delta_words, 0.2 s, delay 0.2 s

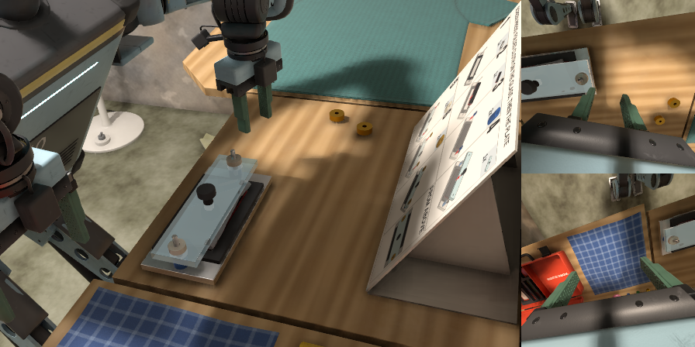R -276 443 448, 0 100 0, 43 0 90, 110. L -59 530 863, 0 100 0, 65 0 76, 46. Camera 635, -6 60 80, 100 9 0

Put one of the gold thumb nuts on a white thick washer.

L right 24 up 1 away 23 ccw 17
